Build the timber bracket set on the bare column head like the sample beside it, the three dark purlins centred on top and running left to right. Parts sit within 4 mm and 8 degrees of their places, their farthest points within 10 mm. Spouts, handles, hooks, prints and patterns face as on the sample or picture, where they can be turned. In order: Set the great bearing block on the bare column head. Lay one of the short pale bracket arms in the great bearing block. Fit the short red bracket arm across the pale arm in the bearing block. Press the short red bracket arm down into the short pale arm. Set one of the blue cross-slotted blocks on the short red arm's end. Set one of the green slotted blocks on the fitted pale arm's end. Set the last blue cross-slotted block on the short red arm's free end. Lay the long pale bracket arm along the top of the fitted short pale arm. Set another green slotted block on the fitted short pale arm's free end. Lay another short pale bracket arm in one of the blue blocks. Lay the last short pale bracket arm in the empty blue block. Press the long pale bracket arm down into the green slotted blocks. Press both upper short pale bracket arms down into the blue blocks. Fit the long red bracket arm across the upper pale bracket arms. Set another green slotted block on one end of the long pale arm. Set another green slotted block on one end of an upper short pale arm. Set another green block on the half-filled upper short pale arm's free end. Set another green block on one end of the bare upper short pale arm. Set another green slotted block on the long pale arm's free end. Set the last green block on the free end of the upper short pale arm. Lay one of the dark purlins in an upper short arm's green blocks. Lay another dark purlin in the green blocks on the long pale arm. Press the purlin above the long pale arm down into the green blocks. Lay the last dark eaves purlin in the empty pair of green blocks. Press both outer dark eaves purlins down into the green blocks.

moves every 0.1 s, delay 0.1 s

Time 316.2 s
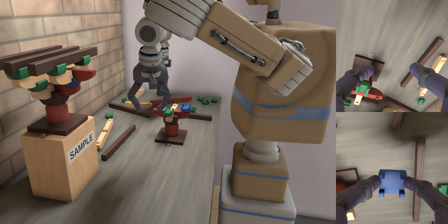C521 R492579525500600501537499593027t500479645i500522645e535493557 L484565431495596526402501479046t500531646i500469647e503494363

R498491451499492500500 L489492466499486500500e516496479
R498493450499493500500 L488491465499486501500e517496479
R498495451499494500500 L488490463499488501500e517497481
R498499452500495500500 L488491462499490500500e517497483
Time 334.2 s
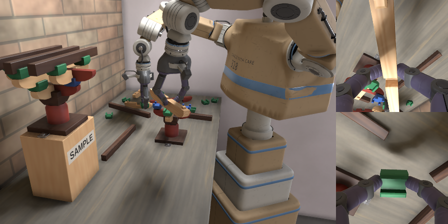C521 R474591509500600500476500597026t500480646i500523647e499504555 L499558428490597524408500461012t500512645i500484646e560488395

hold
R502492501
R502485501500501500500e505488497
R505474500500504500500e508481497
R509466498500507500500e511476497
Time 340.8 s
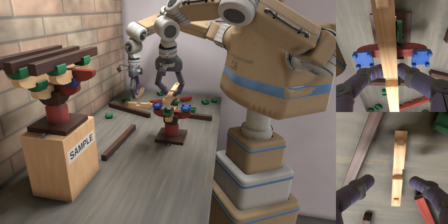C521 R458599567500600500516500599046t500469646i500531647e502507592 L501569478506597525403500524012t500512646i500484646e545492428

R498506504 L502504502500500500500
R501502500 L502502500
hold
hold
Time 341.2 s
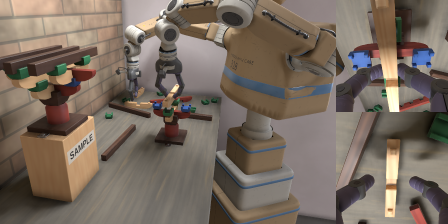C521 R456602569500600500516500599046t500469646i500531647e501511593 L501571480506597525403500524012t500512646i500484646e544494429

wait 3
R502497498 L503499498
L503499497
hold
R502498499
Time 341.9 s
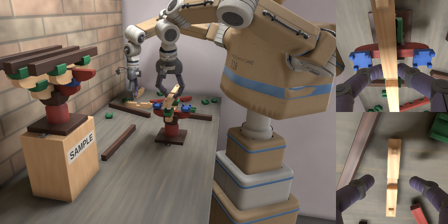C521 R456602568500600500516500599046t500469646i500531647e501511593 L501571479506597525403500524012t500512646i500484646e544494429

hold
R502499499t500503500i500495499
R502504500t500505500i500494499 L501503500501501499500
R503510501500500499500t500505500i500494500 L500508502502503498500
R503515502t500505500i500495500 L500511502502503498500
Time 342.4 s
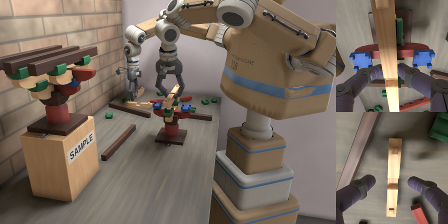C521 R456602568500600500516500599040t500471646i500527646e501512593 L501571479507596525403500525012t500512646i500484646e543494429

R502516501t500505500i500495500 L501511501
R502512500t500505500i500495500 L502509499
R502508499t500505500i500495500 L502507499
R502504499t500505500i500495500 L502504499
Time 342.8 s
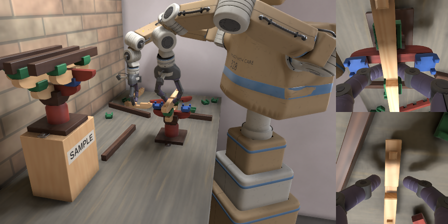C521 R457609569501600500516500599027t500478646i500521646e500515592 L500576480509596527404502527012t500512646i500484646e542498429

Rt500505500i500495500
Rt500505500i500495500
Rt500505500i500495500
Rt500504499i500494498 Lt500478488i500535479
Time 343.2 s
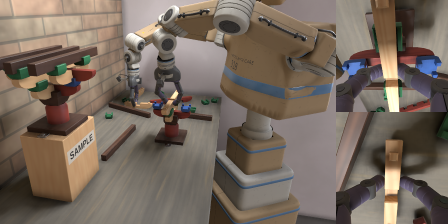C521 R457611569501600500516500599016t500484646i500516647e500516592 L501577480509596527404502527012t500512646i500484646e541498429

R502494500t500514493i500478489 Lt500490496i500516493
R502489500t500524487i500465479 Lt500501500i500499500
R504482494500501500500t500527485i500462476 Lt500503500i500498500
R507476487500503500500i500462476 Lt500505500i500496500
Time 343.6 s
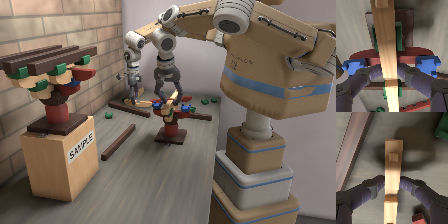C521 R457608569501600500517500599012t500486645i500514646e500515593 L500577480509596527404502527015t500514646i500482646e542498429

R510469478500507500500 Lt500510500i500493500
R513466472500512500500 Li500493500
R515468471500516500500 L502495499t500505500i500498500
R514473473500517500500e500484486 L502491499
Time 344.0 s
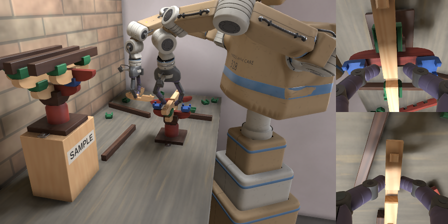C521 R461596559500600500529500596012t500486645i500514646e501509591 L501577480509596527404502527031t500523646i500476646e541498429

R513476474500518499500e501481483 L502487499500499500500
R512479476500519499500e500485483 L502485498500497500500
R512481477500519500500e500487483 L502485496500494500500
R512482477500519500500e501487484 L501488495500491501500
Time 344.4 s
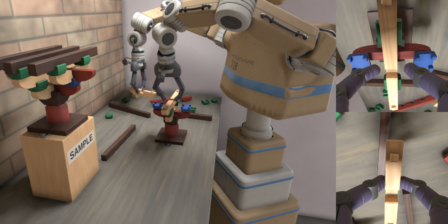C521 R466587548500600500554500584012t500486645i500514646e502502586 L500572479508596527403502524030t500524646i500477646e543496429

R511483478500519500500e502487484 L501491495500489501500
R511484478500519500500e502487483 L501492495500488500500
R511485479500519500500e502489483 L502493495500487500500
R511486479500519500500e502491484 L502494496499488500500
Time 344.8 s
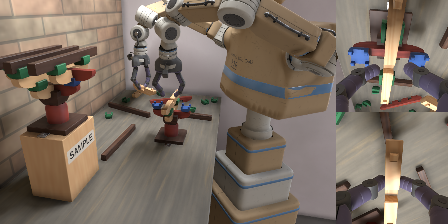C521 R470580539500600500575500566012t500486645i500514646e503496581 L500569477503596528400501508030t500524646i500477646e544494425

R511487479500519499500e502492483 L502494496499488500500
R510487478500519500500e502492482 L502493496500488500500
R511487477500519500500e503492482 L501494496500488501500
R512487477500518500500e504491481 L501495496500488501500
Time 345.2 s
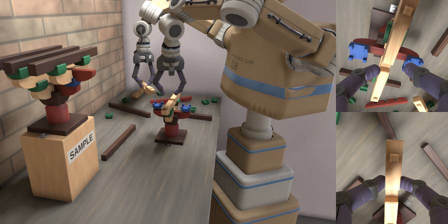C521 R473575530500600500590500543012t500486645i500514646e504492574 L500567476498596527400501490030t500524646i500477646e545494422

R512488477500518500500e504492481 L502494496499488500500
R512489476499519500500 L502494496499488500500
R512489475499519500500e504494479 L501494496500488500500
R513490473500518499500e506493475 L501494495500488500500
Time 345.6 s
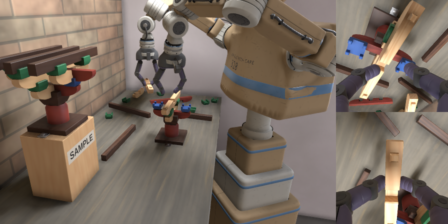C521 R478571520500600499598500517012t500486645i500514646e506488567 L500565474493596526404500473030t500524646i500477646e545493419

R514490471500518499500e506495473 L501493495500488500500
R516491468500519500500e507495471 L502493495499488500500
R518493464500518500500e508497468 L502493495499489500500
R519495459500516500500 L501492495500491500500
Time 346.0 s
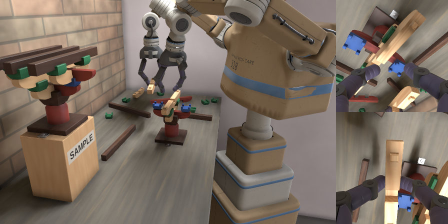C521 R483567507500600500600500490012t500486645i500514646e509485557 L500562472489597523410500456030t500524646i500477646e546492417

R517501463500511500500 L500493495500494500500
R515506471500507500500 L500493495500496500500
R509507484
R504505493
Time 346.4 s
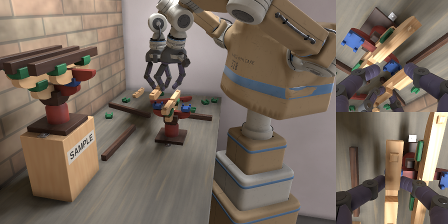C521 R490568493500600501597500476012t500486645i500514646e511487544 L499560470487597523414500449030t500524646i500477646e547491417

R502503499499500500500 L502499501
hold
hold
hold
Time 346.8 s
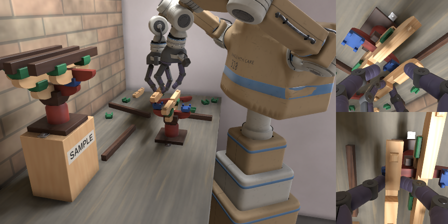C521 R490570492500600500597500476012t500486645i500514646e511488542 L499560470487597523414500449030t500524646i500477646e547491416

hold
hold
R501499502 L501499501
hold
R501499502 L501499501
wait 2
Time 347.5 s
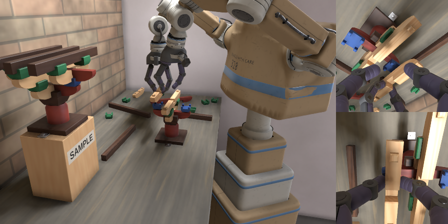C521 R490570492500600500597500476012t500486645i500514646e511488543 L499560470487597523414500449030t500524646i500477646e547491416

R501502501498499501500
R501505502496499501500
R501509503495499500500
R501511503495499500500
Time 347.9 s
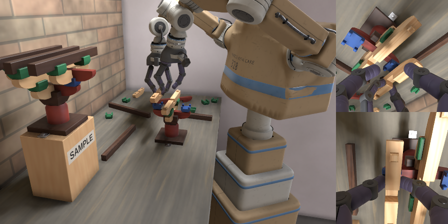C521 R490572493500600496597500477012t500486645i500514646e509489545 L499560470487597523414500449030t500524646i500477646e547491416

R501511501
R501509500
R502507500
R502504500
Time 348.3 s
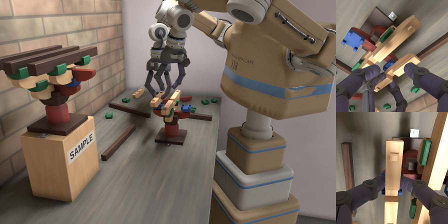C521 R490577493500600493597499477012t500486645i500514646e506492549 L499560470487597523414500449030t500524646i500477646e547491416

hold
R501500501
hold
hold
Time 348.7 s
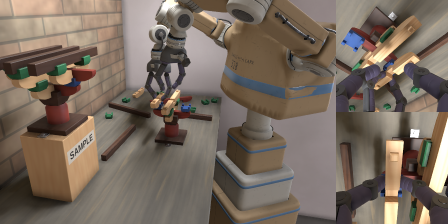C521 R490578493500600493597499477012t500486645i500514646e506492549 L499560470487597523414500449030t500524646i500477646e547491416

Rt500520490i500469484 L501503500t500495500i500504500
Rt500507497i500489496 L501509501
Rt500499500i500501500 L501518500t500495500i500504500
R501498500t500497500i500503500 L501524500t500495500i500504500
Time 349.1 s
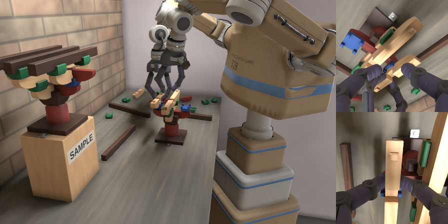C521 R490578493500600493597499477013t500485645i500515646e506493549 L499563471487597523414500449023t500520646i500480646e547492416

R501493500t500496500i500504500 L502521500t500495500i500504500
R501487501t500494500i500505500 L502513500t500495500i500504500
R500481505 L502505500t500495500i500504500
R499478511 Li500504500
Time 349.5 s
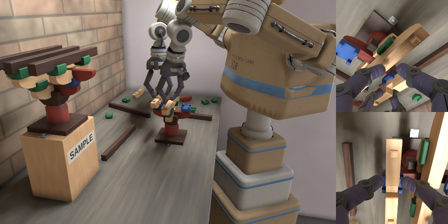C521 R490574493500600493597499478024t500480645i500520646e506491549 L499571471487597523414500449013t500513646i500484646e544497415

R494478525 Li500504500
R490480538 Li500501500
R487486548 Lt500494498i500507497
R487491551501501500500e502494539 L501499501t500499500i500502500
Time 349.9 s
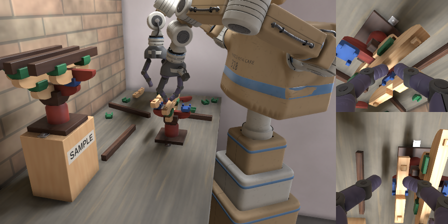C521 R486566505499600492597499477027t500478645i500522646e507486559 L499571471487597523414500449006t500511646i500488646e544497415

R487496551e503496536 Lt500496498i500507497
R486499550 Lt500503501i500499502
R486502550502501500500
R487505550
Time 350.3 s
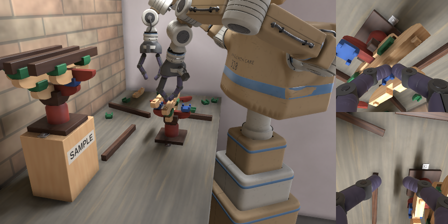C521 R480565527499600493597499477027t500478645i500522646e508485576 L499571471487597523414500449001t500509645i500491646e544497415

R487507551502501500500
R487508549502501500500
R487510549
R487511548502501500500e504508520
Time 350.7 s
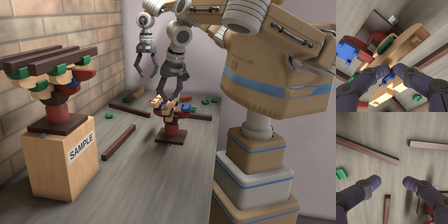C521 R474569548500600495597499475027t500478645i500522646e510488590 L499571471487597523414500449004t500510646i500490647e544497415

R487513548e504507517
R487514546502501501500e502510516
R487515546502501501500
R488517547
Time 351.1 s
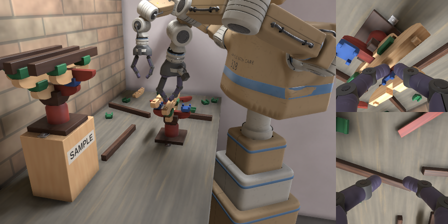C521 R468575569500600497597499474027t500478645i500522646e512492600 L499571471487597523414500449004t500510646i500490647e544497415

R488518545502501500500
R487520545
R488521544502500501500e495520507
R488523544502500501500e494525507
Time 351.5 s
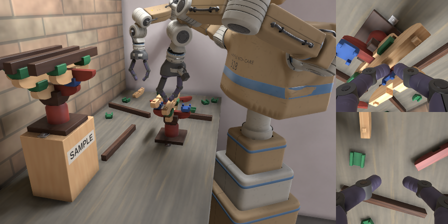C521 R462584589501600498596499473027t500478645i500522646e512498606 L499571471487597523414500449004t500510646i500490647e544497414

R488525544502501501500e492527504
R489525540e491525500
R491524534e490526497
R493521525
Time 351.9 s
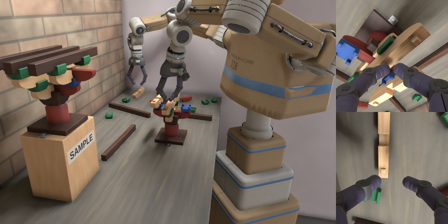C521 R457595607501600499596499472027t500478645i500522646e510509608 L499571471487597522414500449004t500510646i500490647e544497414

R497515514
R500508505
R501502500
hold
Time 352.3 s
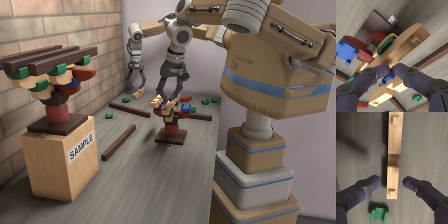C521 R455602613500600500596500472027t500478645i500522646e508515607 L499571471487597523414500449004t500510646i500490647e544497414

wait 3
R502498498
R503498497 L502499498
hold
hold
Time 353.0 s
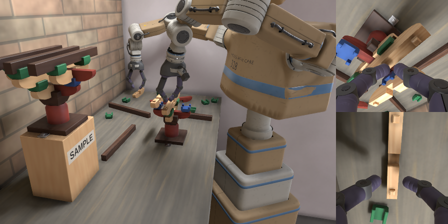C521 R455602613500600500596500472027t500478645i500522646e508515608 L499571471487597522414500449004t500510646i500490647e544497414

hold
R503504501t500498500i500501500
R503510501500500499500
R503514501i500501500
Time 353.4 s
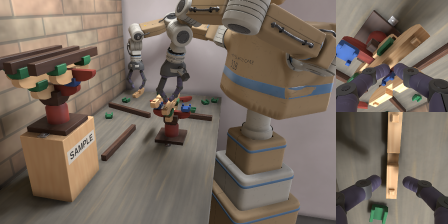C521 R455603613500600500596500472028t500477645i500522646e508515608 L499571471487597523414500449004t500510646i500490647e545498414

R502515499e495516496
R502512499e497515498 Le500497504
R502509500
hold
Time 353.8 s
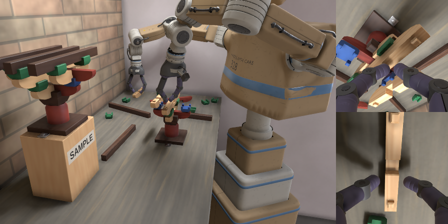C521 R456609613501600500596499472030t500476645i500523646e507521607 L499571470487597522414500449004t500510646i500490647e545497414

hold
hold
R502498499t500504500i500495500 L500496495
L499493490
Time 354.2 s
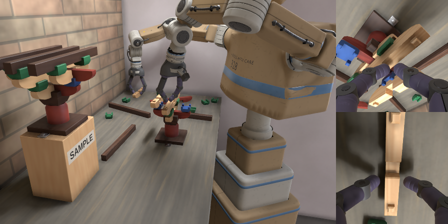C521 R456611613501600500596499472030t500476645i500523646e507521607 L499571471487597523414500449004t500510646i500490647e545497414

L498490483
Rt500504500i500495500 L496486477
Ri500495500 L494482470
R502497499t500504500 L493480466
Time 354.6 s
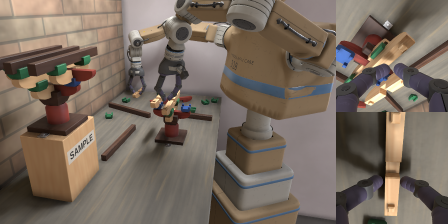C521 R456611613501600500596499472021t500480645i500518646e507521607 L497567464487597523414500449004t500510646i500490647e547495411

R502493499t500504500i500495500 L494482469
R502488498t500504499i500492497 L495484473
R503484491t500514493i500476488 L497488481
R504481480500498500500t500524487i500464477 L498492487
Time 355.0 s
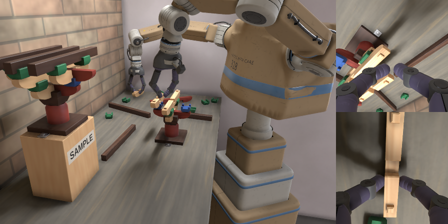C521 R456608613501600500596499472015t500483646i500515647e507520607 L494560452487596523414500449004t500510646i500490647e551491407

R506477467500494500500t500526486i500463476 L500496493e501495504
R508475459500489500500i500463476
R510475457500485500500 L502499499
R510478459500483500500
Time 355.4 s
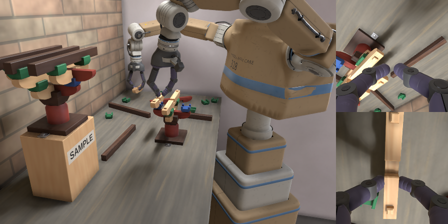C521 R457600601500600500598500481012t500485645i500513646e508515608 L493558448487597523414501449004t500510646i500490647e552489406

R510481463500482500500
R510483467500482499500e496485487
R509483469499481499500e497482486
R509485472499481500500
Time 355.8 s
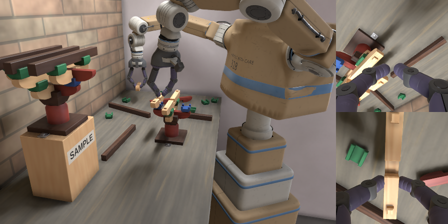C521 R460592585500600501600500507012t500485645i500513646e508509605 L493558448487597522414500449004t500510646i500490647e552489407

R510486474500481500500
R510487475500481500500
R509488476500481499500
R509488477500481499500e498486485
